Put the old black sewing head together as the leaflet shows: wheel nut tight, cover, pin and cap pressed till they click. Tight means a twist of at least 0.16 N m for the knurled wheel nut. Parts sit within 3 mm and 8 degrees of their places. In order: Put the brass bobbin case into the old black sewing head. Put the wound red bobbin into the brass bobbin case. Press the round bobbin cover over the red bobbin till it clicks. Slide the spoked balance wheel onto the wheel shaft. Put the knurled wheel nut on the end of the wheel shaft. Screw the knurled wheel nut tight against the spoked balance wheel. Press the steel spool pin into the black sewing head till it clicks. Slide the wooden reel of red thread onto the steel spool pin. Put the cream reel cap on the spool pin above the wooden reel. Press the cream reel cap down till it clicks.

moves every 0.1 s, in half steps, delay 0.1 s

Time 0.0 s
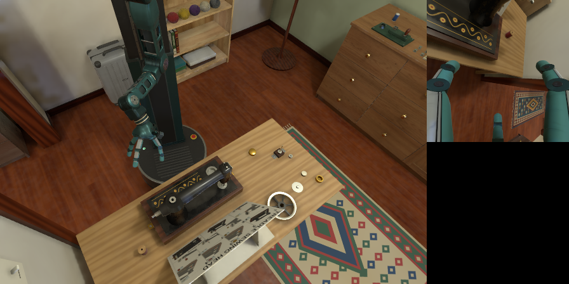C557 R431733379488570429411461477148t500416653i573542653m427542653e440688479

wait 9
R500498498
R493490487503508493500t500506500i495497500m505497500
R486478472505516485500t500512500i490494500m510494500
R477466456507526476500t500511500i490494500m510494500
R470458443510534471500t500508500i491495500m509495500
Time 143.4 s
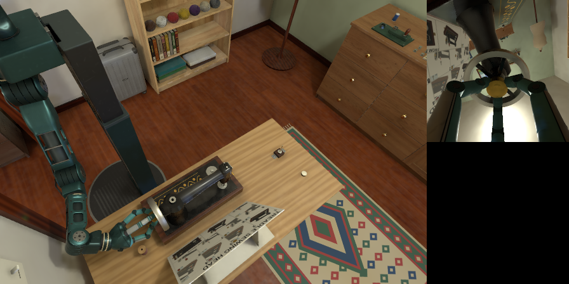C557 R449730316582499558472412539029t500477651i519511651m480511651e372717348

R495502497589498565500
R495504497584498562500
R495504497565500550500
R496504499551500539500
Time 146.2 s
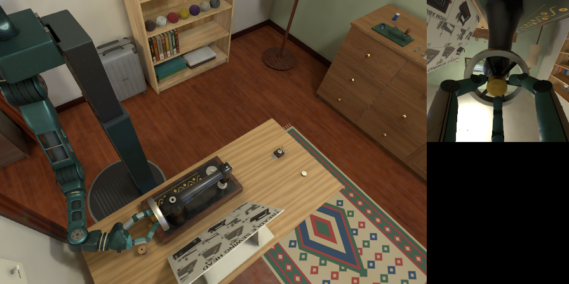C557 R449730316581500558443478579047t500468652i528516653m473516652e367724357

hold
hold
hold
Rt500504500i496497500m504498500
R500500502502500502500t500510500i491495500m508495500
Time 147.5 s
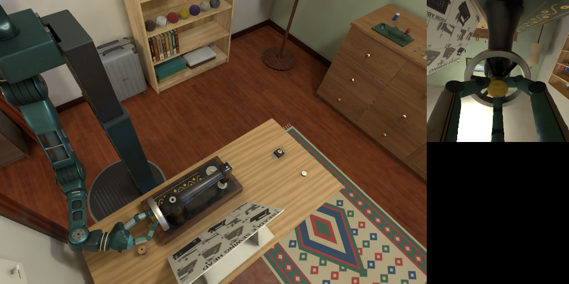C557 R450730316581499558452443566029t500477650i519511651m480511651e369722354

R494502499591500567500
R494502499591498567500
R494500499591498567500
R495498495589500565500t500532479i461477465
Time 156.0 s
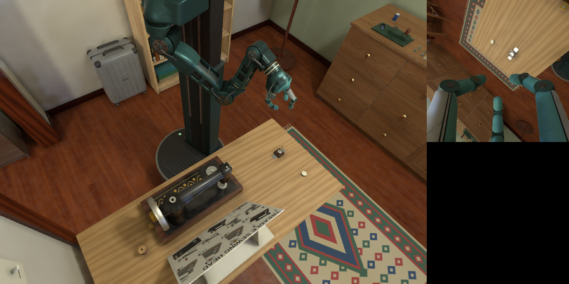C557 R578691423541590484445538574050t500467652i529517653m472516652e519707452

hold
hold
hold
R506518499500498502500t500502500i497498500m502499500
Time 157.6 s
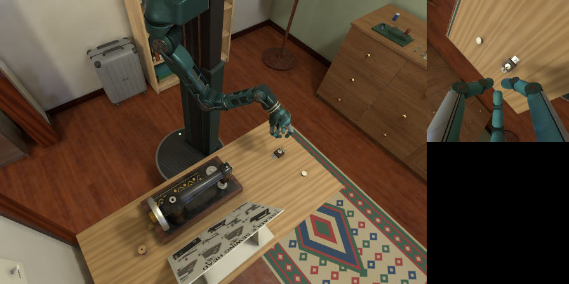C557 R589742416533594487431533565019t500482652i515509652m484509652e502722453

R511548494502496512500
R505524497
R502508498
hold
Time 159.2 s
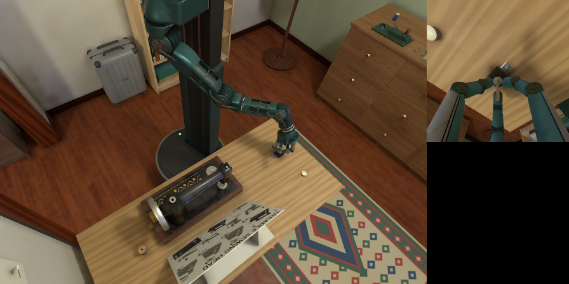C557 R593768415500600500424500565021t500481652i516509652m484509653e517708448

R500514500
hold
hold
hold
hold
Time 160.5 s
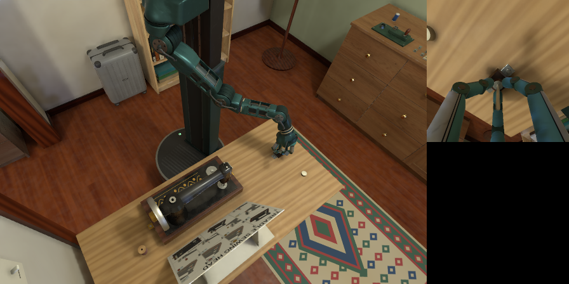C557 R593770414500600500424501565014t500485652i514508653m487508653e517708447

Rt500505500i496497500m505497500
Rt500505500i496497500m505497499
Rt500505500i495497500m506496499
Rt500505500i495497500m506496499
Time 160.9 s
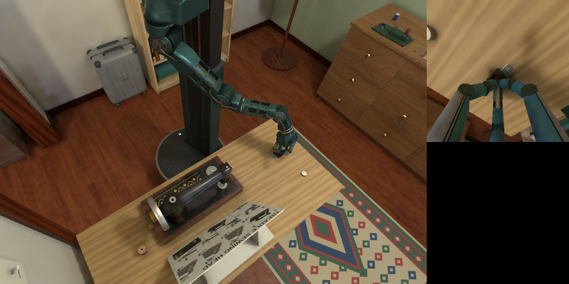C557 R593770415501600500424501565006t500490653i511506653m490506654e517708447

Rt500504498i493496496m507496496
Rt500514491i481489486m519489486
Rt500523484i471483475m530483475
R500494500t500526482i467481471m533481471
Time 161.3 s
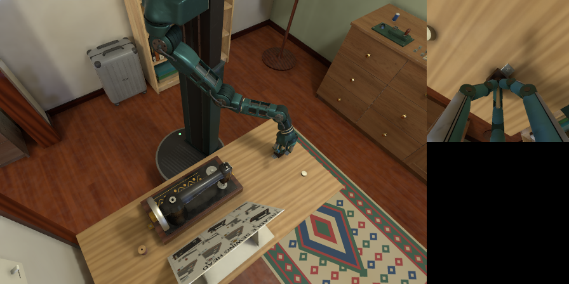C557 R593770415500600500424500565005t500491652i510506653m490506654e517708447

R500478500
R499462496500502500500
R496454491500502498500
R489452476497506495500
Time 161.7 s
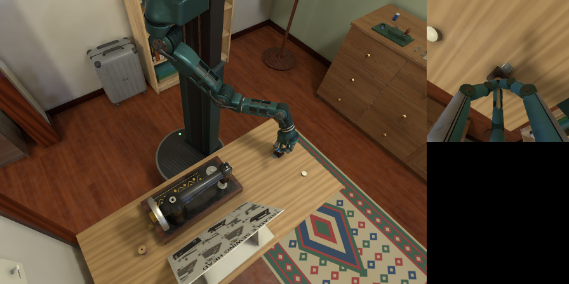C557 R593763414501600500425501566005t500491652i510506654m490506654e517708447

R479450457496512489500
R469446439492516483500
R460442425489518476500
R453444420486520472500
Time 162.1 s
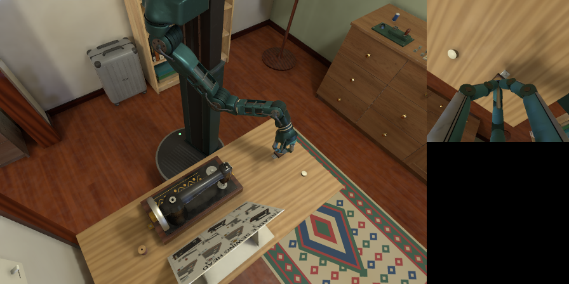C557 R587752402513599494432513573005t500491652i510506654m490506654e510714445

R449444419484522471500
R445446419484522473500
R443448420485522475500
R441448422485522479500
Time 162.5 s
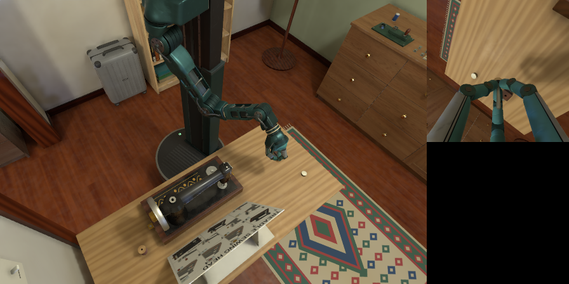C557 R577741385530593480449534579005t500491652i510506654m490506654e499720442

R439448423489522484500
R435450423492522489500
R434452426495522495500
R432452428498524498500
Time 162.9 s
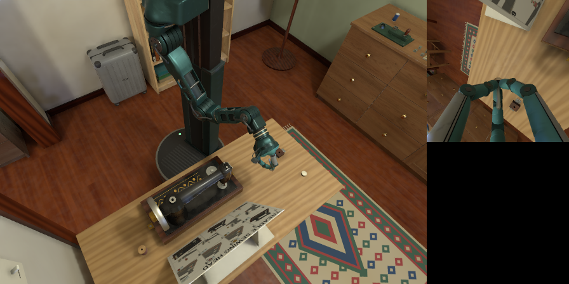C557 R563730369534589469466543584005t500491652i510506654m490506654e494721437

R430452429500524500500
R427454431502524500500
R423456434502522500500
R420456437500522500500
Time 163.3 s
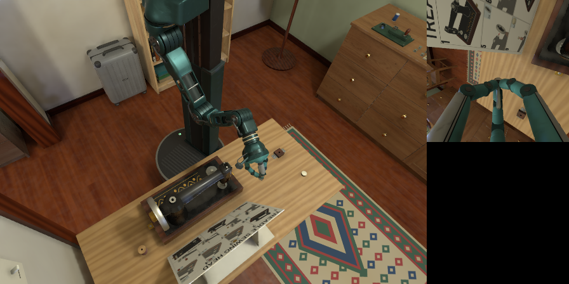C557 R548721354529589464480542589005t500491652i510506654m490506654e493717429

R418458439500524500500
R414460440502524500500
R413462444504522501500
R410464447507522505500
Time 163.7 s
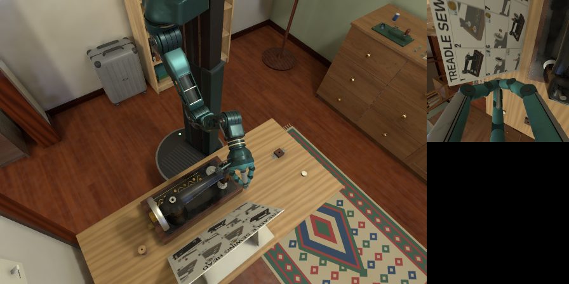C557 R530712342523589461495541591005t500491652i510506654m490506654e489713420

R406466450514524507500
R403468455520524508500
R402472459524524509500
R399476464529524510500
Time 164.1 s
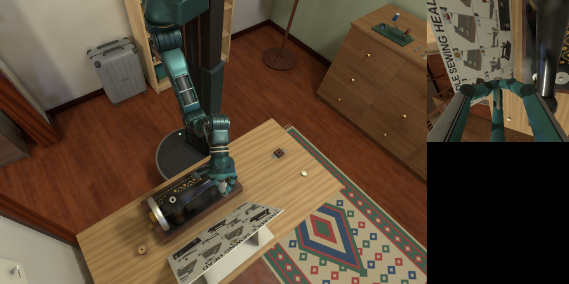C557 R510706332512595470509529595005t500491652i510506654m490506654e485704407

R396478470531524510500
R393482477531524510500
R390488484528524508500
R396494491524524505500
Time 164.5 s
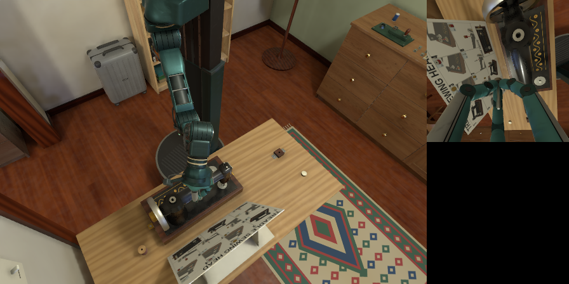C557 R487703328503600491525508597005t500491652i510506654m490506654e477692396

R406500499517520505500
R421504504511516504500
R438506507506514501500
R460506506502510500500
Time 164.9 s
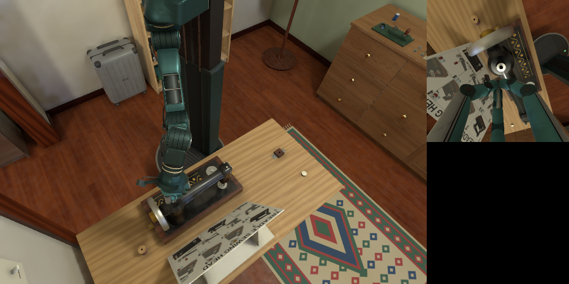C557 R470703328501600500537500593005t500491652i510506654m490506654e469690393

R482502504
R496500501500500502500
R502500500
hold
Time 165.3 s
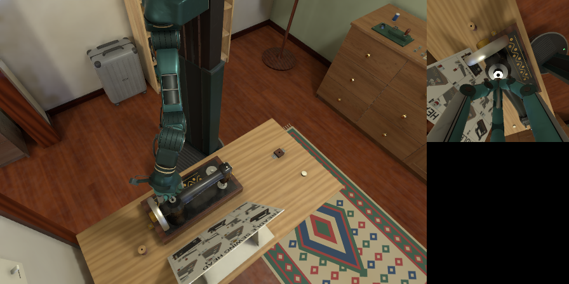C557 R468704329500600500539500592005t500491652i510506654m490506654e468690393

hold
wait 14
R500516502
R503532504
R503538504
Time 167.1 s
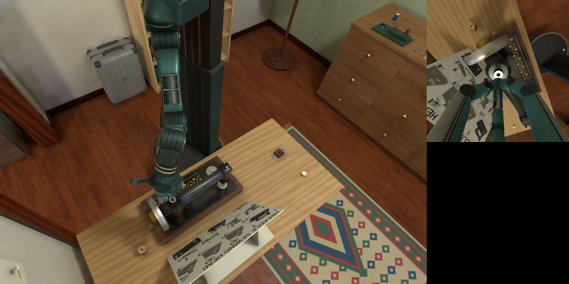C557 R468706329500600500539500592005t500491652i510506654m490506654e468693394

R502530500
R500524500
R500518500
R500516500
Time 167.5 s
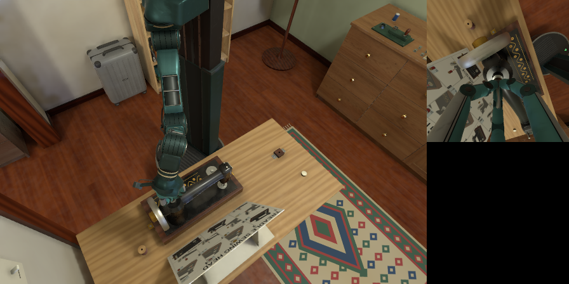C557 R468712329500600500538500592005t500491652i510506654m490506654e468696396

R500514500
hold
R500506500502500500500
hold
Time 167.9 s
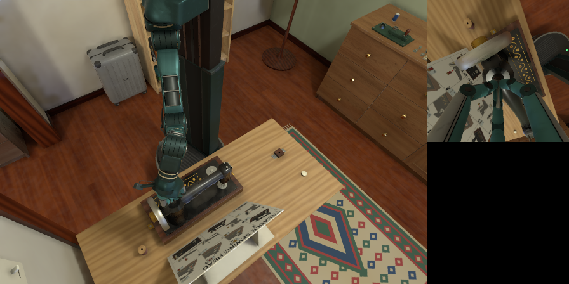C557 R468713329500600500539500592005t500491652i510506653m490506654e468696397

hold
R500510500
R500514500
R500522500
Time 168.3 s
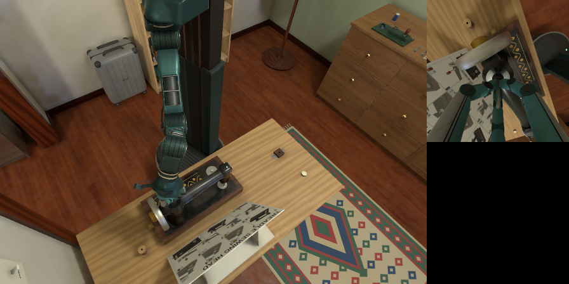C557 R468713329500600500539500592005t500491652i510506653m490506654e468696396

R500528500
R500532500
R500536500
hold
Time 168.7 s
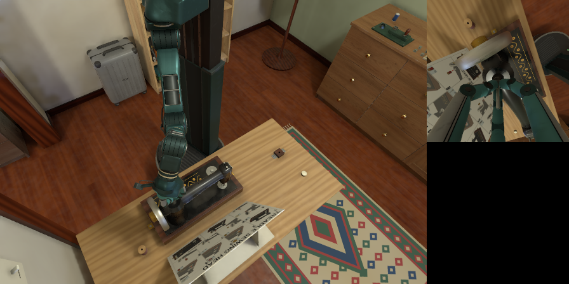C557 R468714329500600499539501592005t500491652i510506653m490506654e468697397

R500534500
R500524500
R500514500
R500506500
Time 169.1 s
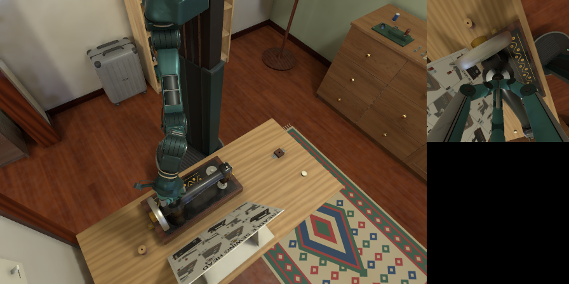C557 R468714329500600500539500592005t500491652i510506653m490506654e468697397

R500498500
R500494500
hold
hold
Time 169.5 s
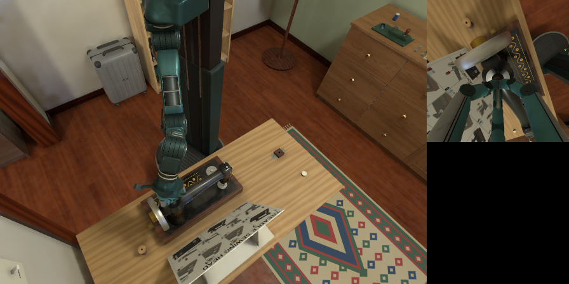C557 R468714329500600501539499592005t500491652i510506653m490506654e468696396

Rt500522485i471483475m530483475
Rt500505493i487493488m513493488
Rt500486499i508505497m492505497
R500490502t500478501i516509499m484509499
R500474502t500478503i517510502m482510502
R500464502t500490501i511506502m489507502
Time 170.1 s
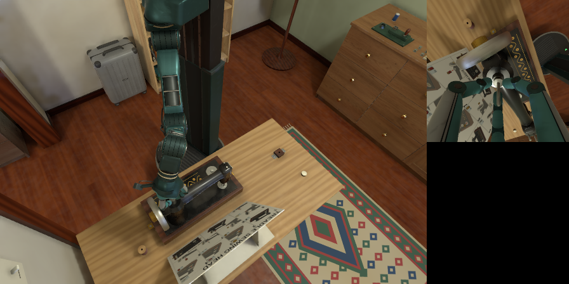C557 R469711329500600501539499592037t500472652i523513652m478513652e468695396

R500448498
R500440500498500500500t500501500m499500500
R505440505489498498500
R512444510481498498500
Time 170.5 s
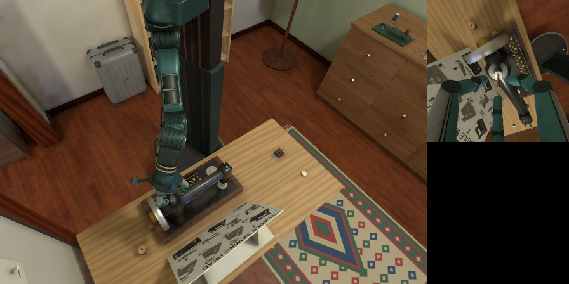C557 R469700329501600498538502592044t500470652i526515652m474515652e468689393

R522458516469496496500
R531470520458494496500
R547476529456492495500
R561472537460490494500
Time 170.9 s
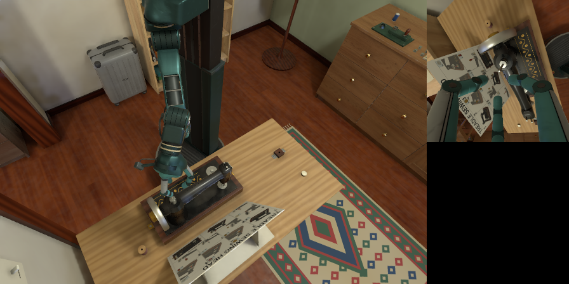C557 R475692333504596471535526590044t500470652i527515652m474515652e472698398

R574468542474486495500
R580464543491484496500
R584460542502482498500
R584460542504482499500
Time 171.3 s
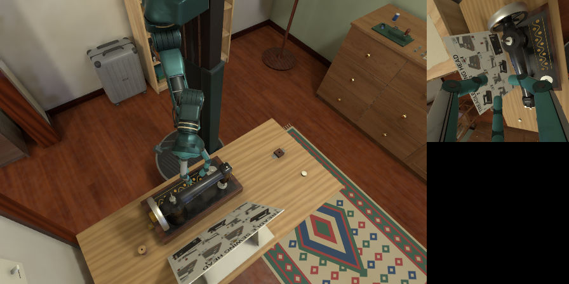C557 R492684341511592461526535590044t500470652i527515652m474515652e482699402

R576464540502484500500
R564466534498486498500
R548472527493488497500
R537480521493492495500
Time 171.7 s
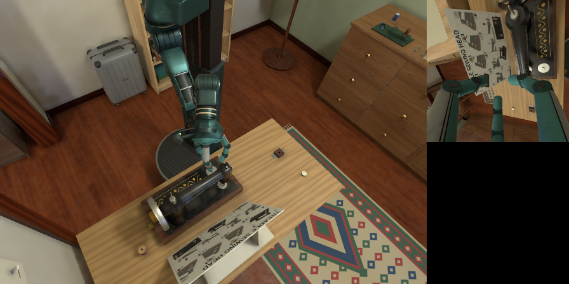C557 R506677348515591461517537592044t500470652i527515652m474515652e491695403

R520488510495496497500
hold
hold
hold
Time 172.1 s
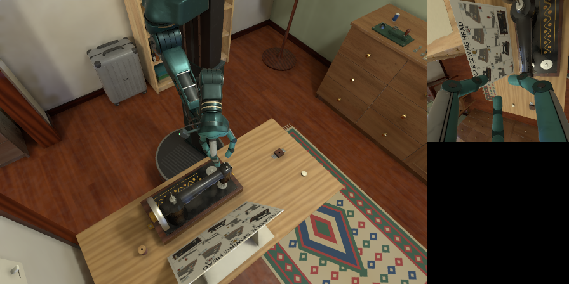C557 R508676349517590459516538591044t500470652i527515652m474515652e493694404

B500500500
B504500500
B512500500
R498502498 B523500501
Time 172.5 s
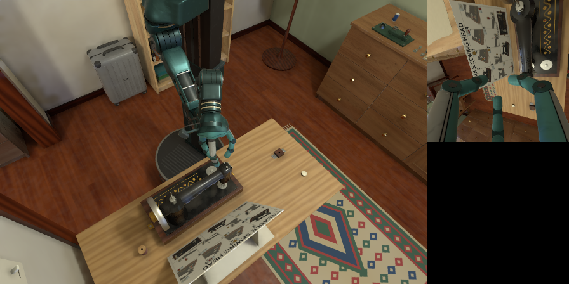C557 R506675348517590459517539591044t500470652i527515652m474515652e491694402

B532500505
B540501509
B548501509
B555502509
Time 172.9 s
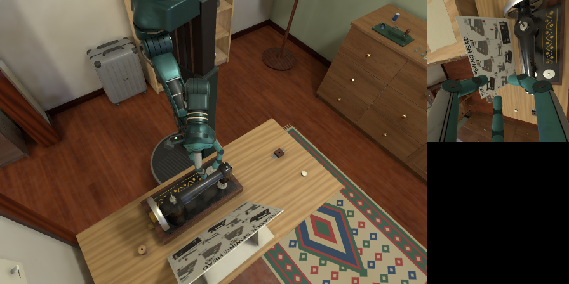C557 R495676335517590459517538591044t500470652i527515652m474515652e480695390

B560502507
R498500498 B565502505
B569502502
B572502501
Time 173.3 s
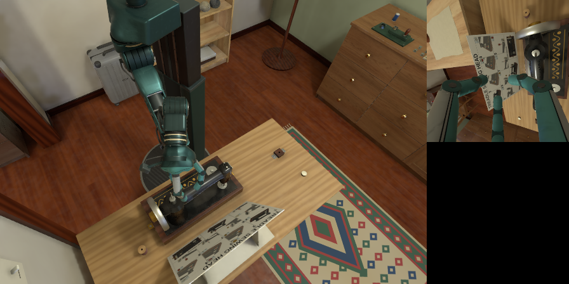C557 R480676315517590459516538591044t500470652i527515652m474515652e464694370

B573502500
B573501498
B572501497
B570501497
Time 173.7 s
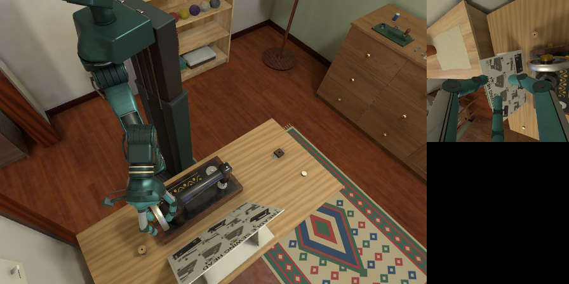C557 R460676292517590459516538591044t500470652i527515652m474515652e445694346

B566501498
B560501497
B554501497
B548501497
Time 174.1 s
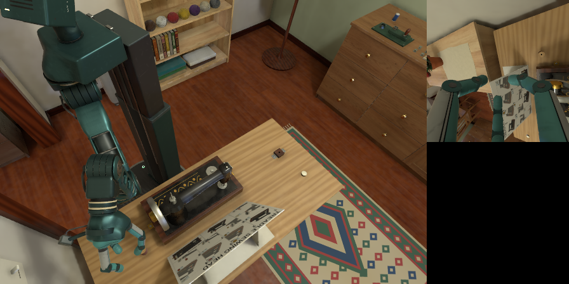C557 R444676271517590459516538591044t500470652i527515652m474515652e429694326

B540501497
B531501498
B522501498
B513501498
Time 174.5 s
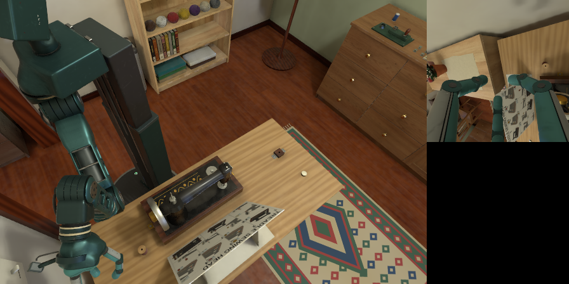C557 R435676260517590460516538591044t500470652i527515652m474515652e420694316

hold
hold
hold
hold
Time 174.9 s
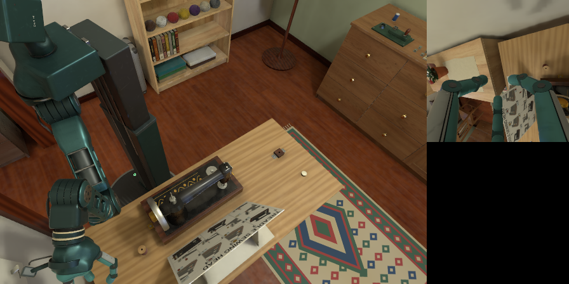C557 R434676260517590459517538591044t500470652i527515652m474515652e419694314

hold
hold
hold
hold
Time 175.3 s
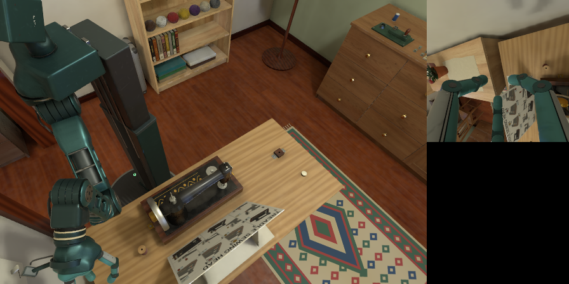C557 R434676260517590459517538591044t500470652i527515652m474515652e419694315

R500516508500498502500 B500500500
R499534515500496502500
R501554522500494502500
R500566529500492502500
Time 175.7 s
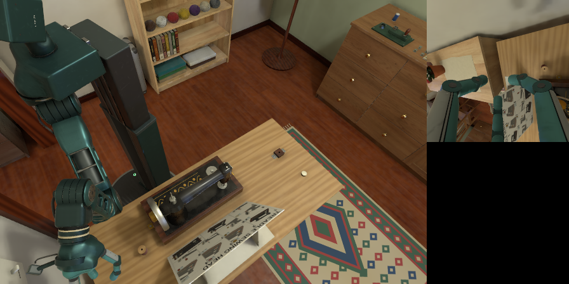C557 R434682263517590460514538591044t500470652i527515652m474515652e418700318

R501582536501490504500
R500592541501488504500
R501596543499486504500
R501598543499486504500
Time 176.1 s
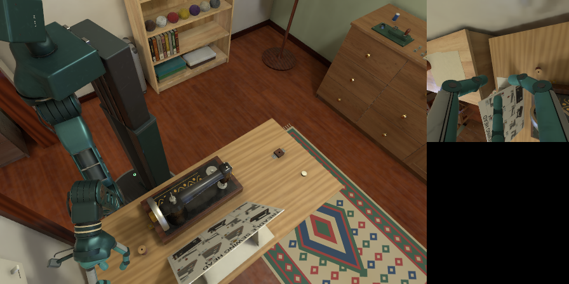C557 R434700271518590461505539592044t500470652i527515652m474515652e412716332

R500596541499486504500
R500598541501486504500
R501598543501486504500
R501598543501486506500
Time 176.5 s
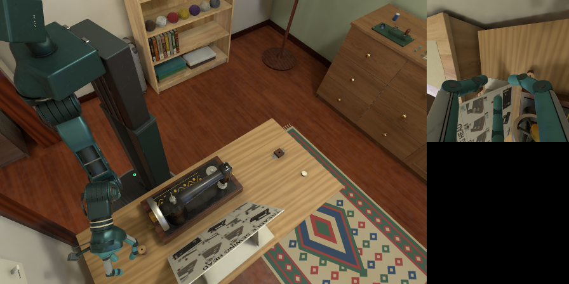C557 R434721279519591463495539592044t500470652i527515652m474515652e402729350

R501598543501484506500
R500598541506484507500
R500596541508486509500
R500594539510486508500
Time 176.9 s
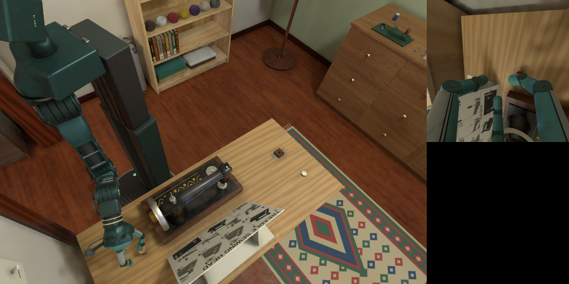C557 R434741288517593468483535592044t500470652i527515652m474515652e392734366

R501586536510488508500
R500574531510490508500
R501558524507492505500
R500544518505494503500
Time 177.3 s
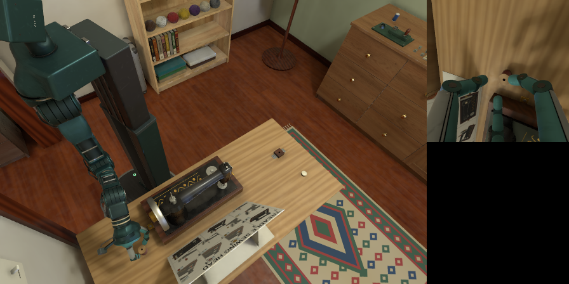C557 R434757295514596475474528592044t500470652i527515652m474515652e387736374

R500526512
hold
hold
hold
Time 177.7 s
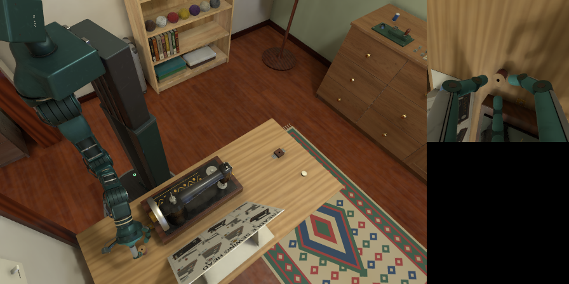C557 R435760297514596476472527592044t500470652i527515652m474515652e386736376

R501504496509500504500
R505510493518500510500
R508514488528500517500
R508520488530500518500
